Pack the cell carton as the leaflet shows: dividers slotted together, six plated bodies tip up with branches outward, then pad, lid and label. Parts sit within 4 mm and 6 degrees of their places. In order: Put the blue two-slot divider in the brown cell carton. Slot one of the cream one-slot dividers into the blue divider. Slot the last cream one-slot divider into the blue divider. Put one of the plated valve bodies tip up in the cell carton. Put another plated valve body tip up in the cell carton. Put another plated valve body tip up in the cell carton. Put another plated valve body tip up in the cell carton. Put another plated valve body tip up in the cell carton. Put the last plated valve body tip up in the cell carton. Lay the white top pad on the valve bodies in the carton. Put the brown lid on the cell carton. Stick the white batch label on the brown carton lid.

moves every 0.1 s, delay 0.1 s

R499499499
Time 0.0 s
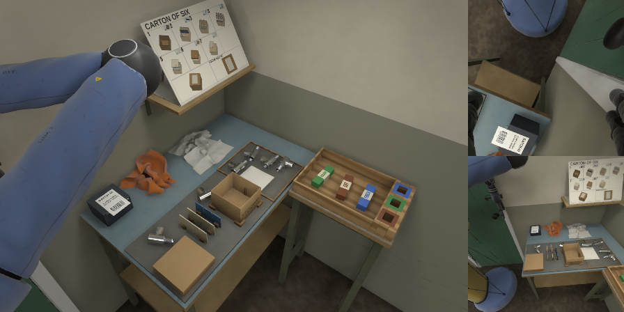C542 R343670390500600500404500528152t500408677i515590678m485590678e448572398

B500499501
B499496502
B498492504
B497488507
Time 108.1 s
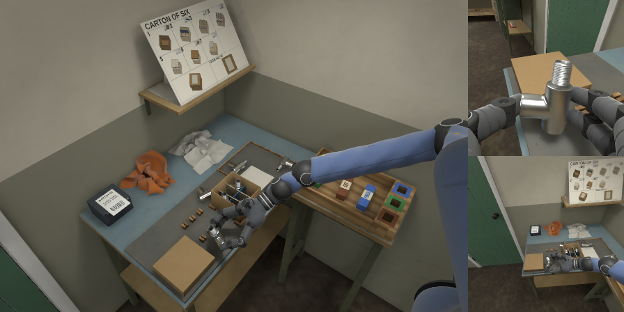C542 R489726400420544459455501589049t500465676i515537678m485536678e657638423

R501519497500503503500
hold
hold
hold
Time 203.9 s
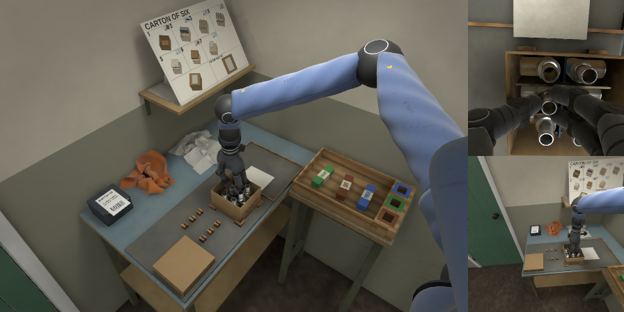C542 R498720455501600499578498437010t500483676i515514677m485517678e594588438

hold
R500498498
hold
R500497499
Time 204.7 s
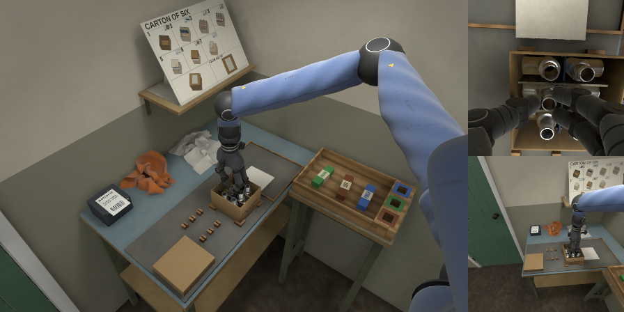C542 R498716455501600499578498437013t500482676i515516677m485519678e595586438

R505471506500521500500t500499500i500502501
R508480508500531500500t500498500e509499500
R509487509500535500500i500502501e508502500
R508490510501535500500t500495501i500505501m500504500e507502500
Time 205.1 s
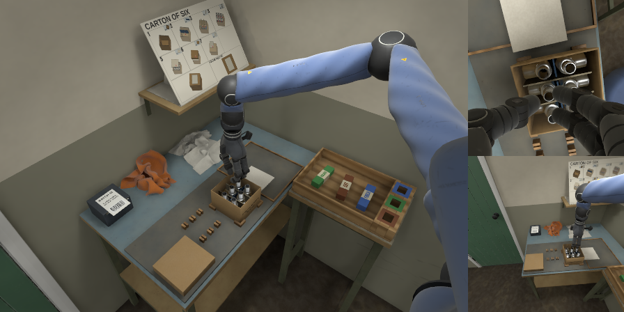C542 R500704458500600499554499416015t500481676i515517677m485519678e601582437

R509493509501535499500t500487500i500513500m500513500e504495499
R509494509500535499500t500480500i500521500m500520500e503494499
R508495509500535500500t500475500i500526500m500525500e506502500
R509497509501535500500t500474500i500527500m500527500
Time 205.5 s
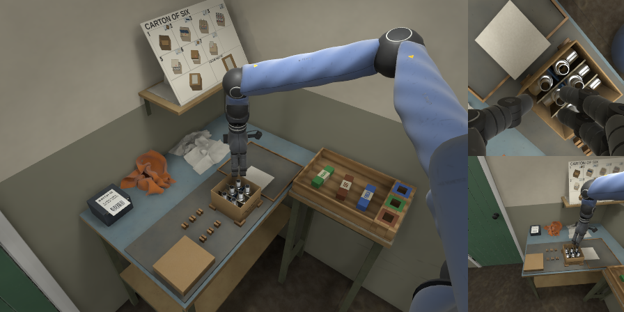C542 R504701463500600499502499400039t500468676i515529678m485530678e604580437

R509499510501535500500t500473500i500528500m500528500
R509500509501534499500t500476500i500527500m500528500e500499500
R508500509500534499500t500479500i500524499m500524499e499495499
R507500508500535500500t500488500i500516499m500516499e505503500
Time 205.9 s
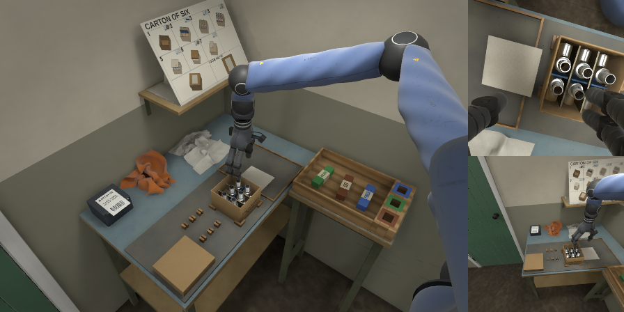C542 R509701468500600500444500417113t500432677i515567679m485568679e607581437

R509503509501535500500t500490499
R510504510501535500500t500494500
R510505509500535500500
R509506509500535500500t500498500e501506501
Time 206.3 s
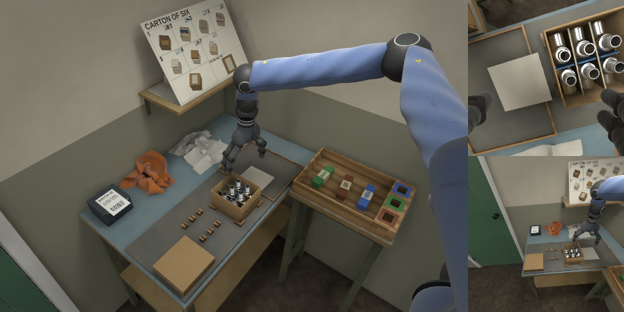C542 R512703472500600500412500453136t500421677i515579678m485579678e610584437

R508508509500535500500e498498500
R508509509501534500500e499506501
R508514508501534500500e502516502
R509519509500535500500e501522503
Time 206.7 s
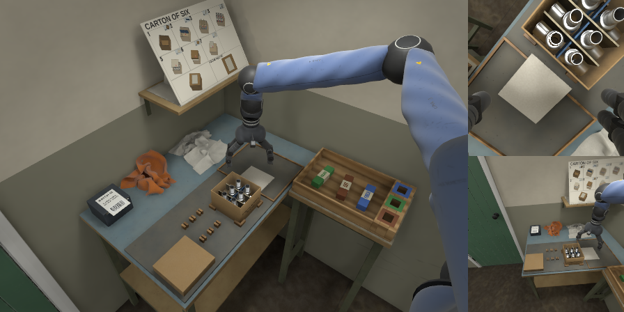C542 R516707477500600500400500505138t500419677i515579678m485579678e611586437

R509526510500534500500e500525503
R509533508501531500500e500525502
R505530504501520500500e498522502
R502523501501509500500
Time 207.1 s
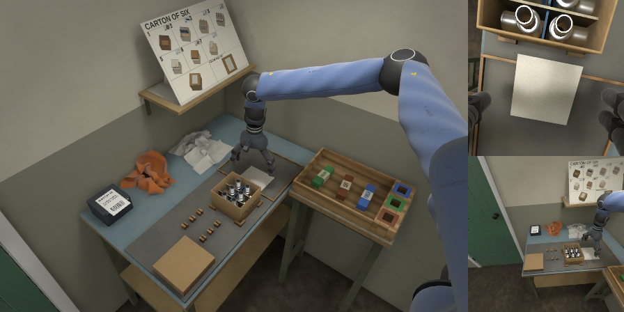C542 R520719482500600499416501555138t500419677i515579678m485579678e612595438

R500511499
R501503497
hold
R500498499500500500500
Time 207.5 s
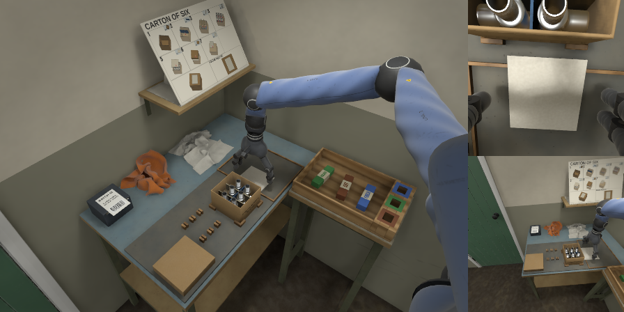C542 R521726482500600500421500561138t500419677i515579678m485579678e612599439

hold
R499500499
R499504498
R499510498
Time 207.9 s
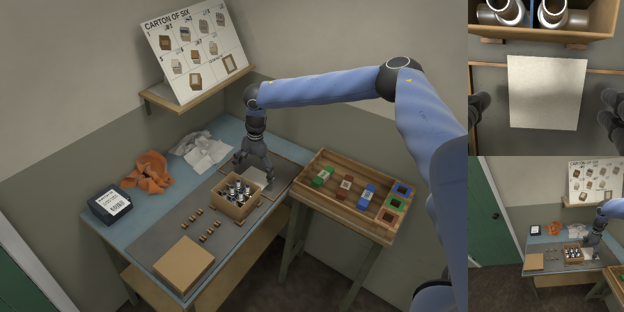C542 R521727483500600500421500561138t500419677i515579678m485579678e612600439

R499515498
R499518498
R499516499
R500511499
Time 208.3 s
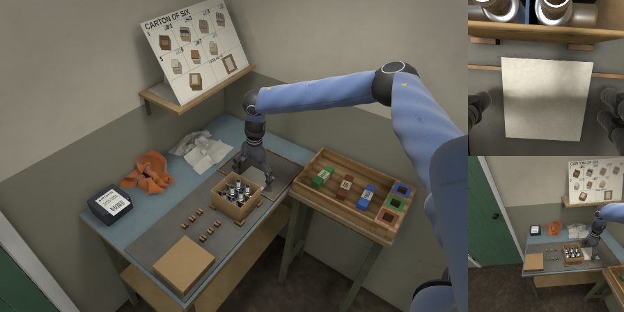C542 R520734482500600499421501561138t500419677i515579678m485579678e610605439

R500507498
R500503498
R499500498
hold
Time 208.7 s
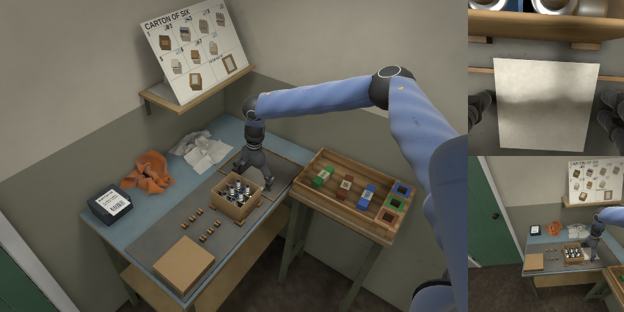C542 R520738482500600500421500561138t500419677i515579678m485579678e609606439

hold
R500499499t500505500i500495500m500495500
Rt500513500i500487500m500488500
Ri500487500m500487500
Rt500508500i500487501m500487501
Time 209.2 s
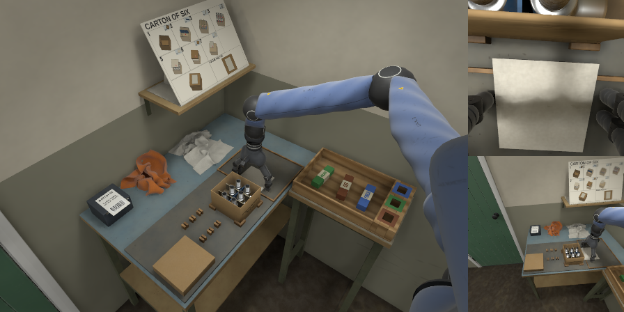C542 R520738482500600500421500561128t500425677i515575678m485576678e610606439

Rt500494500i500499501m500493501
Rt500498501i500496501m500497501
Rt500504502i500494501m500495501
Rt500511501i500488501m500489501
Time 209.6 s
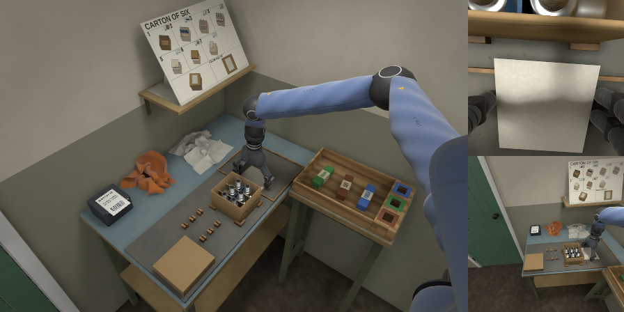C542 R520738482500600500421500561122t500425677i515570678m485569678e610606439

Ri500488501
R500499498t500509501i500488501m500489501
R500494498t500510501i500488501m500489501
R500485498500499500500e499492500
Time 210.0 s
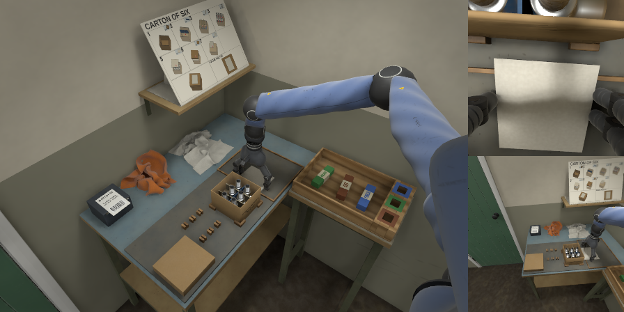C542 R520737482500600500421500561118t500427677i515567678m485567678e610606439

R499468498500498500500t500511501m500491500e503483500
R499453496500497500500e504479498
R498449493499494499500e504476498
R496448492499490499500e501477498
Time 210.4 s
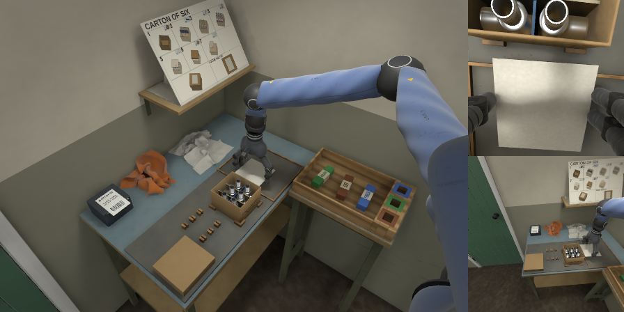C542 R520723481499600501418499558117t500426677i515566678m485565678e612599439

R492448489499484500500e498474498
R492453484498479500500e499475497
R489456480498474500500
R487461477498469500500e491476497
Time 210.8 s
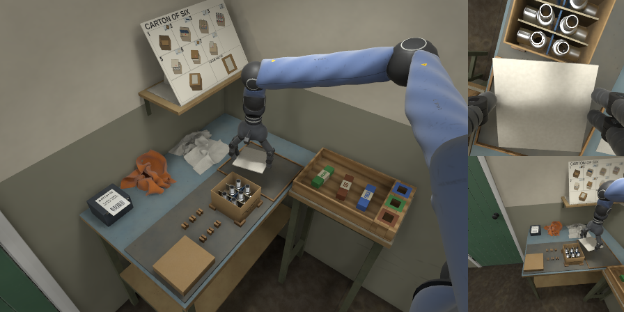C542 R517701476499600499406499534117t500426677i515566678m485565678e615587437

R486469475498466499500e485467495
R485478475498465499500e482470495
R485488474497465499500e482482497
R486496475497466499500
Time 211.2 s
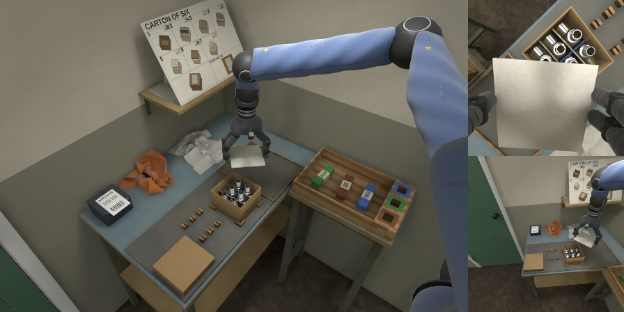C542 R511690465501600497402500481117t500426677i515566678m485565678e610573435

R486506475498466499500
R487515475498466499500
R488528477498470499500e477508503
R490537481499476499500e481518505
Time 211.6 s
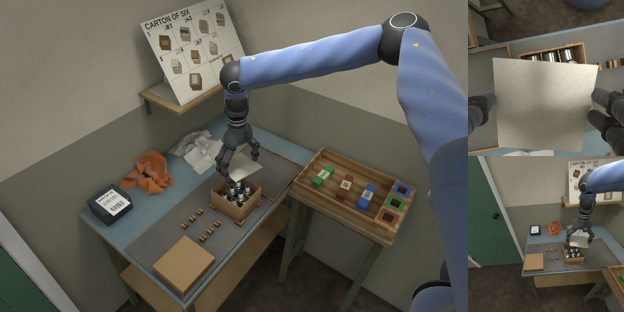C542 R504697454505600494428500431117t500426677i515566678m485565678e599571435

R494534488500486500500e489525506
R498525494500495500500e494519504
R500512497500498501500
hold
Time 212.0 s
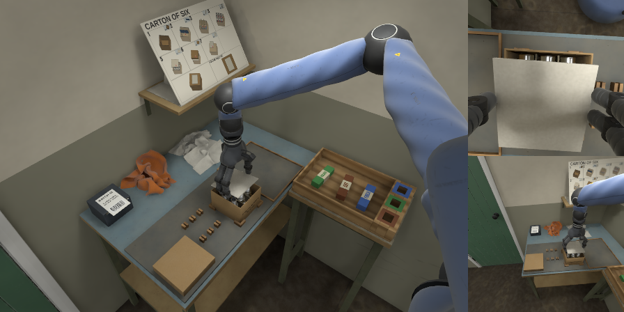C542 R503709451507600495438500421117t500426677i515566678m485565678e595578436

hold
R499498499
hold
R501500497
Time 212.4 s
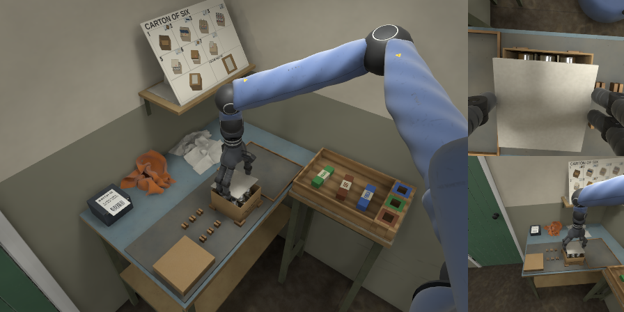C542 R503709451506600495439500421117t500426677i515566678m485565678e596578437

R504501494501500500500
R504503493
R503503493
R502504495500500499500
